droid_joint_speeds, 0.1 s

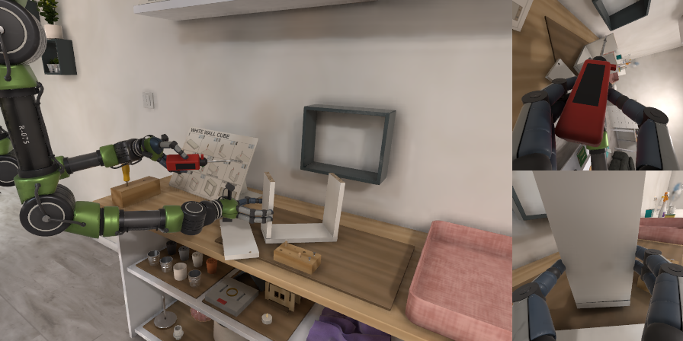R joints 30 -4 85 105 -24 -15, 584 -509 895, 68 -73 -5, -73 -68 0, 93, tips 0 -54 145, 12 57 147, -12 57 147. L joints -32 8 92 106 -51 62, 514 -232 1019, 38 -87 -31, -28 -43 86, 35, tips 0 19 141, 12 -33 148, -12 -33 148. Torso joints 633. Base. Camera -199 -1005 1314, 79 53 -30, 56 -83 1

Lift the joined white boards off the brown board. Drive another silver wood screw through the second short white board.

[0.01, -0.07, 0.71, -2.14, -0.39, 2.51, 0.38, 0.000, 0.000, 0.000, 0.000, 0.000, 0.000, 0.000, 0.000, 0.000, 0.00, -0.01, 0.01, 0.00, 0.00, 0.00, 0.84, 0.000, 0.000, 0.000, 0.000, 0.000, 0.000, 0.000, 0.000, 0.000, 0.000, 0.000, 0.000, 0.00]
